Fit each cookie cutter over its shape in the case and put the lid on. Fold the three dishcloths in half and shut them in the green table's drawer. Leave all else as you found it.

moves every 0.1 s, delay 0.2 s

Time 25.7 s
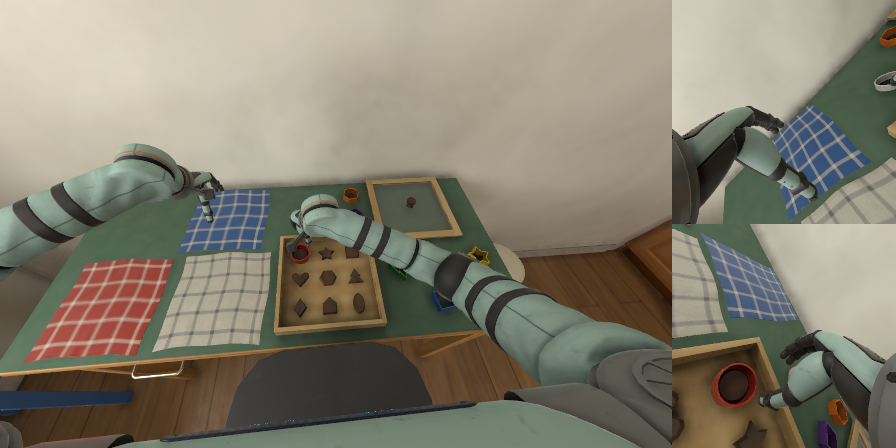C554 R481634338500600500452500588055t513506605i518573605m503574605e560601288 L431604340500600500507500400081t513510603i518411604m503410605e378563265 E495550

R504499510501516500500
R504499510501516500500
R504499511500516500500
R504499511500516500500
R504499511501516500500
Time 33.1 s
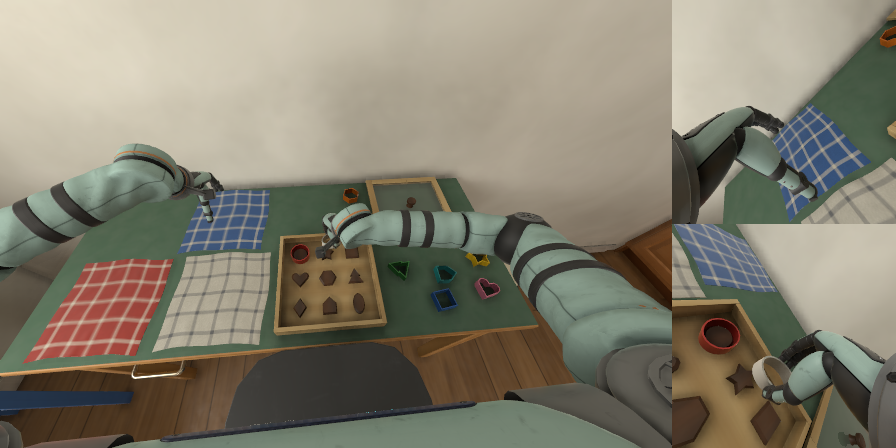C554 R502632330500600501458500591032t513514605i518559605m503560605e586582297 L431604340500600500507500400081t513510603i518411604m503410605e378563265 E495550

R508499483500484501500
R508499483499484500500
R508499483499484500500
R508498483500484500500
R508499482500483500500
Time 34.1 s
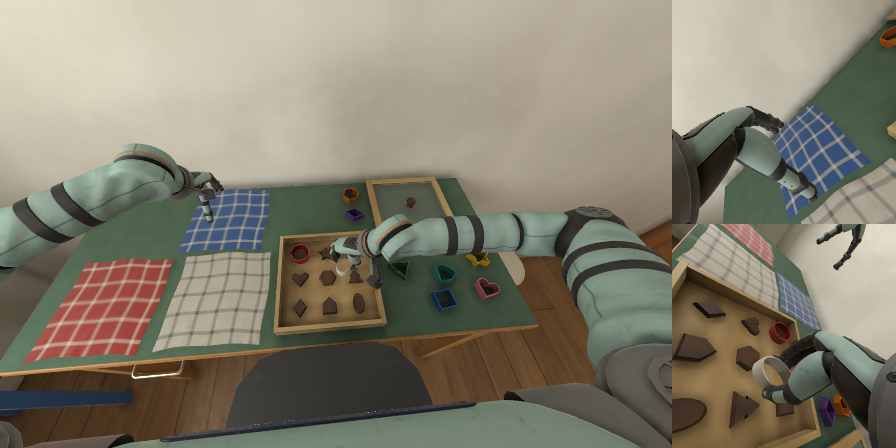C554 R510632312500600500412500548032t513514605i518559605m503560605e602572292 L431604340500600500507500400081t513510603i518411604m503410605e378563265 E495550

R508499483499484500500
R508498483499483500500
R508498483500483500500
R507499483500484500500
R508501482499485499500t500513498
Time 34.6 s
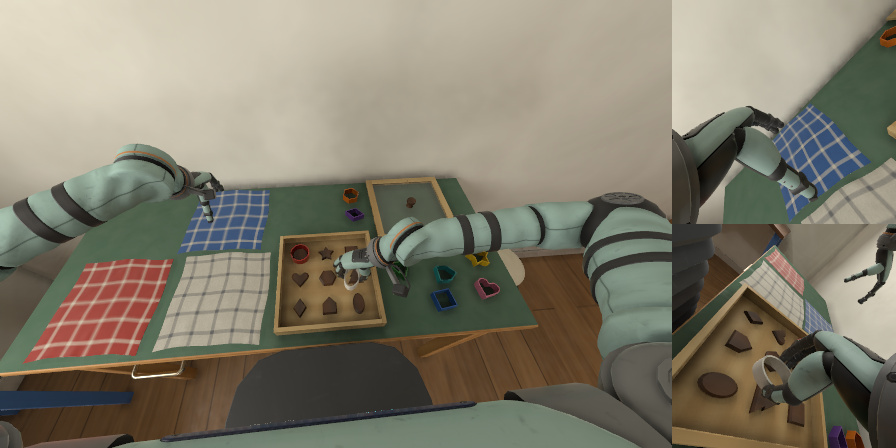C554 R514632302499600500402499518032t514514604i517559605m503559605e606564293 L431604340500600500507500400081t513510603i518411604m503410605e378563265 E495550

R508502482499487499500
R507504484500491500500
R506506486500494500500
R505506489500496500500
R503504491500497500500
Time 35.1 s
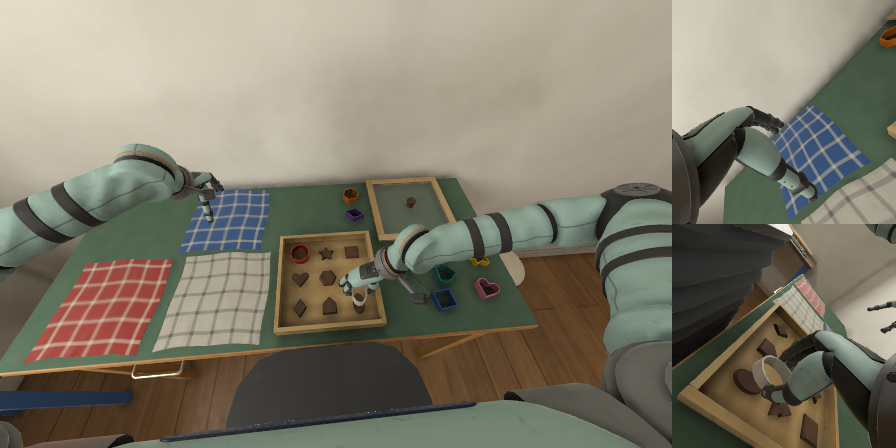C554 R518635293500600500400500496032t514514604i517559605m503559605e607561292 L431604340500600500507500400081t513510603i518411604m503410605e378563265 E495550

hold
hold
R500499499
Rt499514498
hold
hold
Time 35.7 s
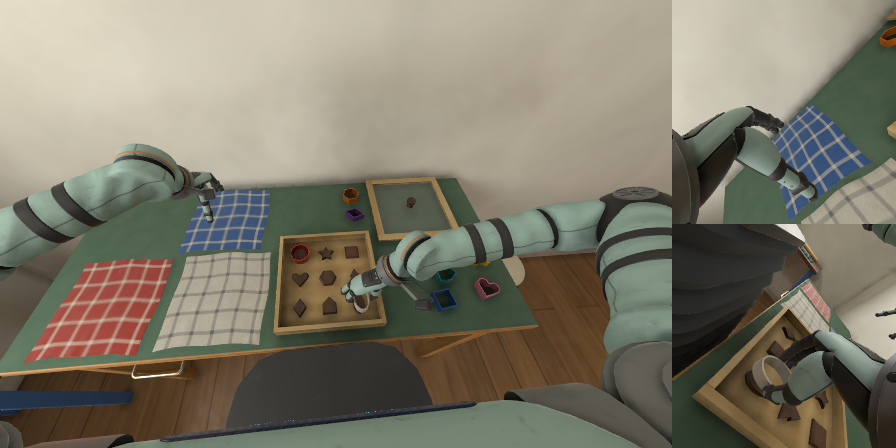C554 R518636292500600500400500494032t514514604i517559605m503559605e608562292 L431604340500600500507500400081t513510603i518411604m503410605e378563265 E495550

R500499499
R500500500
hold
hold
R500498499
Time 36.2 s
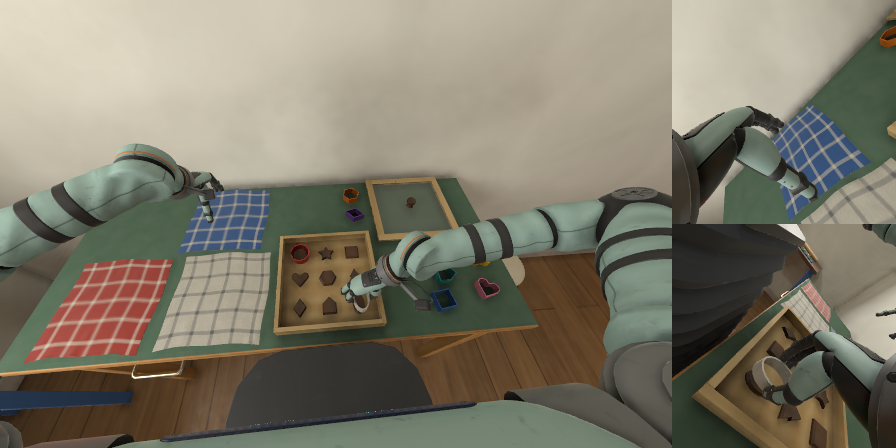C554 R518637292500600500400500494032t513514605i517559605m503559605e608562292 L431604340500600500507500400081t513510603i518411604m503410605e378563265 E495550

hold
R500500499
R500502499
R500504499
R499504499
R499504499
R500504500500501500500
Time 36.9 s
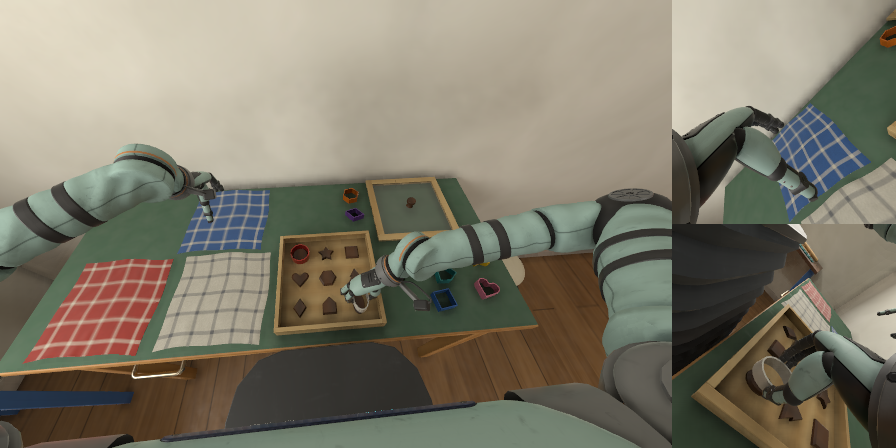C554 R518638292500600500400500494032t513514605i517559605m503559605e607564292 L431604340500600500507500400081t513510603i518411604m503410605e378563265 E495550

R500504500
R500504499
R500504499
R500504499
R500504499
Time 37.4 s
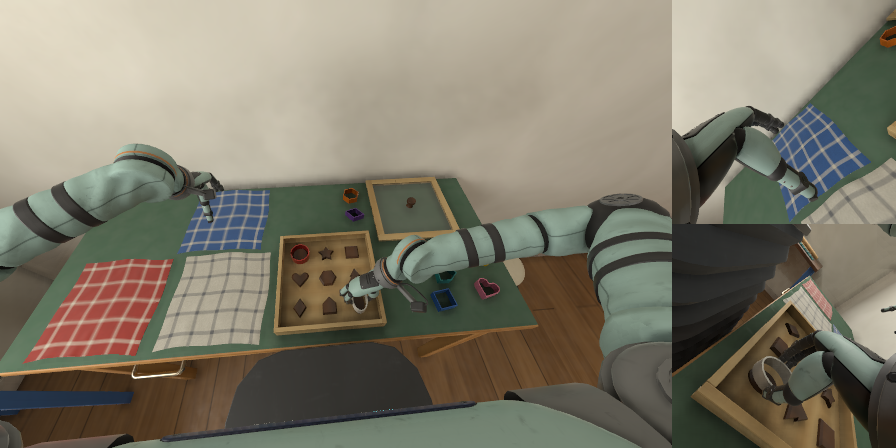C554 R517641292500600500400500495032t513514605i517559605m503559605e606566292 L431604340500600500507500400081t513510603i518411604m503410605e378563265 E495550

R501503499
R501502499
R500501499
R500501499
R500501499
